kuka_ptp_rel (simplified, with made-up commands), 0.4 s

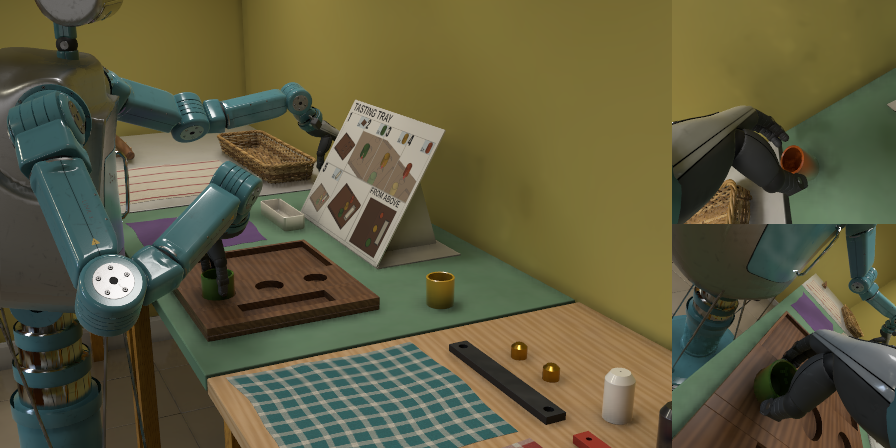R joints 29 45 -27 129 84 -90 -49, 327 -161 848, 1 1 -100, -25 97 1, 54, tips 15 8 124, 21 78 125, 4 77 126. L joints 64 44 -25 49 35 -63 19, 645 562 860, 0 0 -100, -87 -50 0, 57, tips 15 -10 125, 21 -81 125, 4 -83 125. Torso joints 249. Base. Camera 330 -1631 1400, 14 95 -30, 99 -15 -2

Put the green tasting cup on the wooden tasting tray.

R: PTP_REL {A1 4.01, A2 -0.47, A3 0.69, A4 -0.57, A5 2.79, A6 -2.26, A7 2.24}
R: GRIP(70.7)
R: SET_thumb({thumb_x -0.1, thumb_y -8.2, thumb_z 0.0})
R: SET_index({index_x 0.1, index_y 10.8, index_z 0.1})
R: SET_middle({middle_x -0.1, middle_y 11.9, middle_z 0.1})
L: PTP_REL {A1 -0.95, A2 -1.09, A3 0.00, A4 -2.43, A5 -0.30, A6 2.90, A7 -0.42}
L: GRIP(42.9)
L: SET_thumb({thumb_x 0.2, thumb_y -4.8, thumb_z 0.0})
L: SET_index({index_x 0.0, index_y 6.6, index_z 0.0})
L: SET_middle({middle_x 0.0, middle_y 6.4, middle_z 0.1})
